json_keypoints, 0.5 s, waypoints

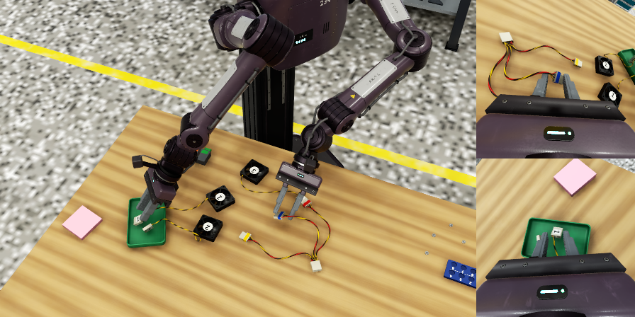R 292 -636 44, -1 -63 -78, -97 19 -14, 30. L 490 -325 46, 34 -69 -64, -75 -61 25, 30. Camera 1191 -795 1308, -56 28 -78, 50 86 -5
{"right": {"points": [293.2, -559.9, 136.9, 316.7, -640.2, 47.5, 268.0, -630.9, 40.3]}, "left": {"points": [449.1, -242.0, 122.5, 471.3, -339.7, 51.9, 509.1, -309.4, 39.4]}}

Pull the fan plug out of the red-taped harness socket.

{"right": {"points": [311.3, -514.6, 160.8, 366.0, -584.3, 74.5, 307.3, -594.1, 66.1]}, "left": {"points": [457.3, -206.0, 149.0, 469.2, -311.5, 85.5, 502.3, -272.0, 54.6]}}
